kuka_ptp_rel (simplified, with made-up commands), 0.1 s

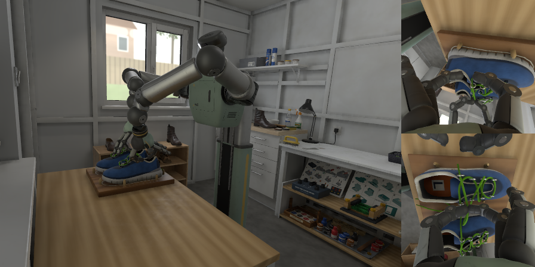R joints 102 25 -104 110 -68 2 171, 497 -34 928, 9 17 -98, 99 6 11, 0, tips 0 -9 130, 23 78 145, 0 6 132, -23 78 145. L joints 110 27 -128 100 -42 37 -17, 476 66 912, -31 -36 -88, 95 -14 -28, 15, tips 0 17 129, 23 -102 129, 0 -16 131, -23 -101 131. Torso joints 714. Base. Camera 876 1026 1216, -58 -80 -17, -82 58 5

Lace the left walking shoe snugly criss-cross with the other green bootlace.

R: PTP_REL {A1 -0.28, A2 0.70, A3 0.05, A4 1.06, A5 0.94, A6 -1.43, A7 -0.51}
L: GRIP(15.0)
